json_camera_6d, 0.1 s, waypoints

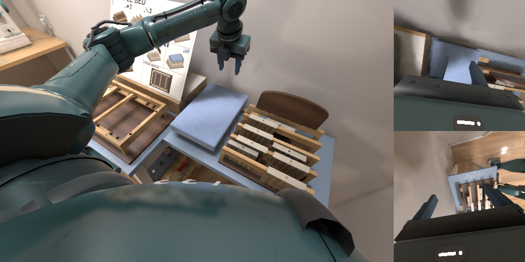R 490 -110 237, 1 62 78, -52 67 -53, 110. L 115 -223 551, 19 37 91, 85 40 -34, 50. Base. Head 31 52. Camera 468, 0 -62 -78
{"right": {"position": [0.490, -0.110, 0.237], "rotation": [0.856, 0.402, -0.326, -0.518, 0.671, -0.530], "gripper": 0.110}, "left": {"position": [0.115, -0.223, 0.551], "rotation": [0.491, -0.837, 0.243, 0.851, 0.401, -0.339], "gripper": 0.050}, "base": [0.000, 0.000, 0.000], "head": [0.548, 0.900]}

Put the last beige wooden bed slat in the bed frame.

{"right": {"position": [0.490, -0.109, 0.238], "rotation": [0.857, 0.401, -0.324, -0.516, 0.679, -0.523], "gripper": 0.110}, "left": {"position": [0.135, -0.221, 0.601], "rotation": [0.483, -0.842, 0.238, 0.855, 0.396, -0.334], "gripper": 0.050}, "base": [0.000, 0.000, 0.000], "head": [0.545, 0.896]}
